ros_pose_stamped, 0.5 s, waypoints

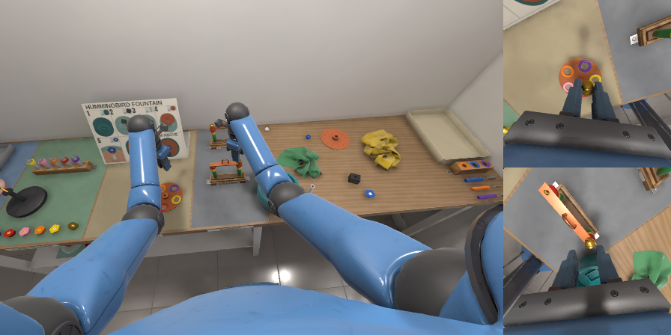R 633 -8 203, 3 3 -100, 87 -50 1, 33. L 631 296 178, 0 0 -100, -53 -85 0, 21. Base. Camera 103 -6 891, 56 -6 -83, -11 -99 0
right_pose: {position: {x: 0.6332, y: -0.0079, z: 0.2026}, orientation: {x: -0.864, y: -0.502, z: -0.020, w: 0.008}}
right_gripper: {position: 0.0327}
left_pose: {position: {x: 0.6306, y: 0.2960, z: 0.1780}, orientation: {x: -0.961, y: 0.276, z: -0.002, w: 0.000}}
left_gripper: {position: 0.0208}
base: {forward: 0.0000, left: 0.0000, turn_left: 0.000}

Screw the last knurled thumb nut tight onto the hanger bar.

right_pose: {position: {x: 0.5405, y: -0.0325, z: 0.2920}, orientation: {x: -0.836, y: -0.482, z: -0.230, w: 0.130}}
left_pose: {position: {x: 0.6294, y: 0.1443, z: 0.1982}, orientation: {x: -0.891, y: 0.454, z: 0.001, w: 0.000}}
left_gripper: {position: 0.0003}
base: {forward: -0.0001, left: 0.0001, turn_left: 0.000}
